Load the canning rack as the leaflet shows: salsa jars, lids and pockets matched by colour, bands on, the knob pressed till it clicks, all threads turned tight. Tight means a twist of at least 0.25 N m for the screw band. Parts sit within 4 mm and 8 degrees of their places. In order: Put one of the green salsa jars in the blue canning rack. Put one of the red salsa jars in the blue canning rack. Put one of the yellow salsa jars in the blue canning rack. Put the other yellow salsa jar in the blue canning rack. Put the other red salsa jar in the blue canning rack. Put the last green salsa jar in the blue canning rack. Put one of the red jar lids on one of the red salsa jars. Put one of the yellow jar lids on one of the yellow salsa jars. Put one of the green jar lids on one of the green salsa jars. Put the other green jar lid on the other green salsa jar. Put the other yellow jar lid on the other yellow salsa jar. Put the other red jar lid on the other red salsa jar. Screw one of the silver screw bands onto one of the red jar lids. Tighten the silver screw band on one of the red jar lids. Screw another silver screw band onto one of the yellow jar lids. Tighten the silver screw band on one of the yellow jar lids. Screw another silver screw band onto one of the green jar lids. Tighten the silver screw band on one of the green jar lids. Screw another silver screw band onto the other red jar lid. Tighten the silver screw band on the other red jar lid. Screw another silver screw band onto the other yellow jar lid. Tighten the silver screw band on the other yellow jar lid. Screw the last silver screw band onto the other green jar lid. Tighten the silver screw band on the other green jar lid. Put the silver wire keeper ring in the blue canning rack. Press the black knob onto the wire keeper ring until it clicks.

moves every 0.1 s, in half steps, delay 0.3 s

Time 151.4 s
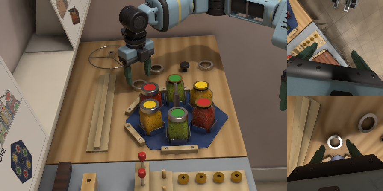C534 R482693550500600500577500563068e550639585 L573639419500600500567500426110e634599375

hold
hold
hold
R500498500
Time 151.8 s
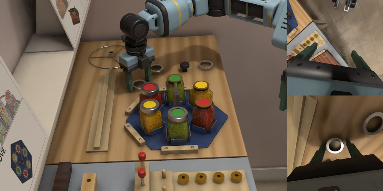C534 R482699550500600500577500563061e550639585 L573639419500600500567500426110e634599375

R500490500
R500482500
R500476500
R502468496500496500500
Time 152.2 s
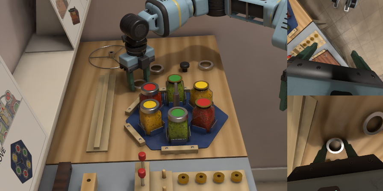C534 R482698550500600500577500563053e550639585 L573639419500600500567500426110e634599375

R510446486500486500500
R522426475500474500500
R534422460502456499500
R544426446502442499500
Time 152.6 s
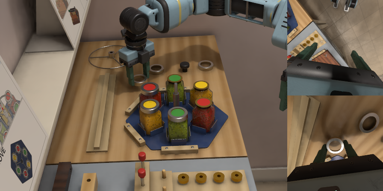C534 R482692549500600500576500565053e550639585 L573639419500600500567500426110e634599375

R552436437499432498500
R558446431499426498500
R561456427499422498500
R561464424499418498500
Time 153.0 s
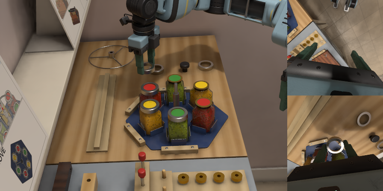C534 R490675539499600500547500588053e550638585 L573639419500600500567500426110e634599375

R564472425501416497500
R565478422499416498500
R566486421499416498500
R565494422499418498500
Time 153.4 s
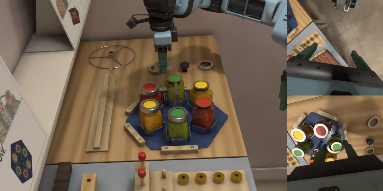C534 R504666523500600500488500599053e547636582 L573639419500600500567500426110e634599375

R565504422499416498500e470472467
R563516423499418498500e471476461
R555534433499430498500e474482462
R543544448499446498500e479492470
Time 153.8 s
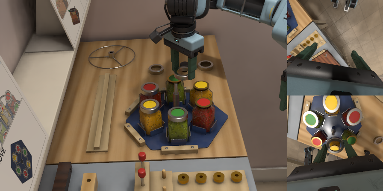C534 R518663506500600501430499572053e542629577 L573639419500600500567500426110e634599375

R526540470499468498500
R510528489497488499500
R502514499498496501500
hold
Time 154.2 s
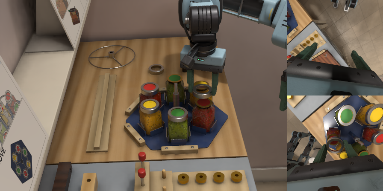C534 R529670493500600501405500531053e536625569 L573639419500600500567500426110e634599375

hold
R496512498
R494524499
R496524500
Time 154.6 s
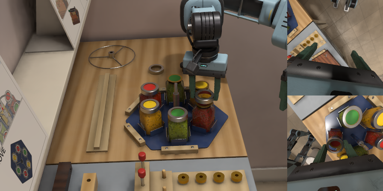C534 R529673493500600500404500527053e536626568 L573639419500600500567500426110e634599375

R500516500500510500500
R500508500500550500500
R497502499500594500500
R498502501500612500500
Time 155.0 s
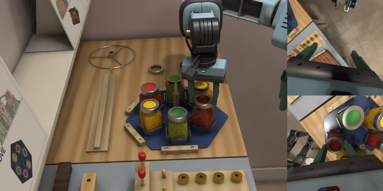C534 R529677492500600500404500528053e536627568 L573639419500600500567500426110e634599375

R498502501500616500500
R498502501501616502500e498504501
R498502501501616502500
R498502501500616500500
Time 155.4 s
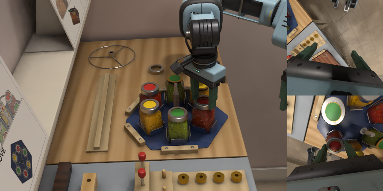C534 R529678492501600500445500583053e536626568 L573639419500600500567500426110e634599375

R498502501500616500500
R498502501501616502500
R498502501501616502500
R498502501501616502500e497506499
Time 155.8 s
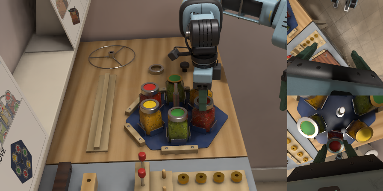C534 R529678493501600500530500596053e536627569 L573639419500600500567500426110e634599375

R498502501500616500500
R498502501500616500500
R498502501501616502500
R500502500501616502500
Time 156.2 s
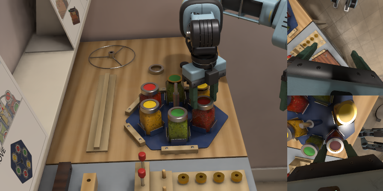C534 R529678493500600500593500538053e536627569 L573639419500600500567500426110e634599375

R498502501500616500500
R498502501500616500500
R498502501501618502500e497506499
R500502500501616502500
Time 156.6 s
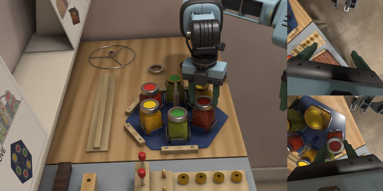C534 R529678493500600500588500452053e536626569 L573639419500600500567500426110e634599375

R498502501500616500500
R498502501500616500500
R497502499501616502500
R497502499501616502500
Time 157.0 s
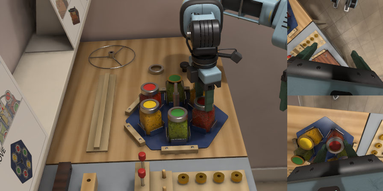C534 R529678492500600500518500402053e536627569 L573639419500600500567500426110e634599375

R498502501500614500500
R498502501500598500500e499502498
R498502501500580500500
R498502501501560502500
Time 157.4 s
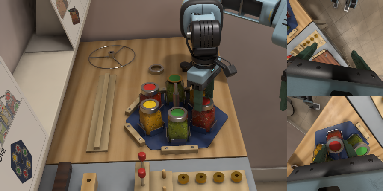C534 R529678492500600500436500424053e536626569 L573639419500600500567500426110e634599375

R497502499501542502510
R497502499500522500509
hold
hold
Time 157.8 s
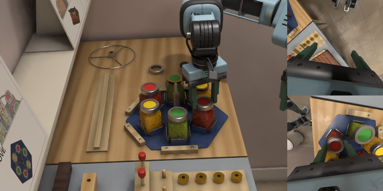C534 R529678492500600500405500469053e536626569 L573639419500600500567500426110e634599375

R503500501500492500500
R503498501500450500500
R500498500500406500500
R500500500500388500500e498504497
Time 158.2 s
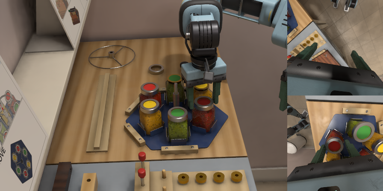C534 R529679492500600500403500474062e536626569 L573639419500600500567500426110e634599375

R500500500500384500500
R501500502500384500500
R500498500500384500500
R500500500500384500500
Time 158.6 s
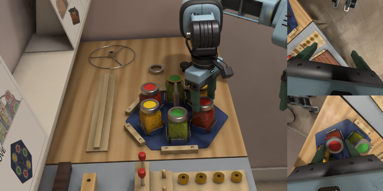C534 R529678492500600500442500418062e536626569 L573639419500600500567500426110e634599375

R500500500500384500500e498506497
R500500500500386500500
R498500501500388500500
R498500501500388500500
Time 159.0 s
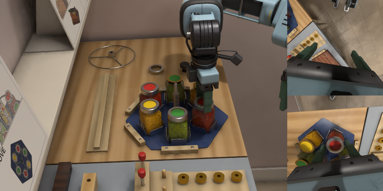C534 R529678492500600500527500404062e536626569 L573639419500600500567500426110e634599375

R500500500500392500500
R500500500500428500500
hold
R500500500500496500500
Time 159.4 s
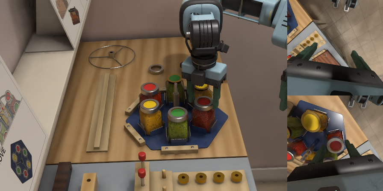C534 R529678493500600500591500458062e536627569 L573639419500600500567500426110e634599375

hold
R500500500500500500486
hold
R500500500501504502500
R500500500501538502500
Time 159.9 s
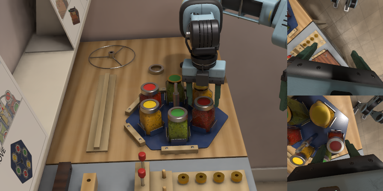C534 R529678493500600499598499479062e536626569 L573639419500600500567500426110e634599375

R500502500500582500500
R500502500500606500492e497506499
R500502500500612500500
R498502501500612500500
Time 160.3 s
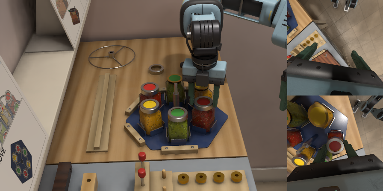C534 R529678493500600500594500467054e536626569 L573639419500600500567500426110e634599375

R498502501500610500500
R498502501498610501500
R498502501499612503500
R500502500501612502500
